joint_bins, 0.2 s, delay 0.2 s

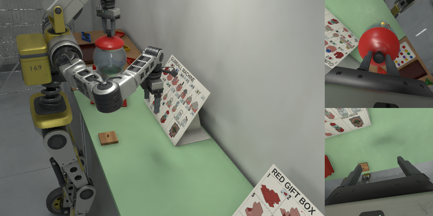R joints 112 80 -102 123 -81 97 43, 341 -331 277, 0 0 -100, 0 -100 0, 102. L joints 146 50 -114 124 -50 89 102, 302 176 394, 1 -1 -100, -58 82 -1, 38. Torso joints 472. Base. Camera -104 -1436 1024, 34 77 -54, 93 -38 5

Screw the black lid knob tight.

128 128 128 128 128 128 128 235 128 128 128 128 128 128 128 0 128 128 128 128
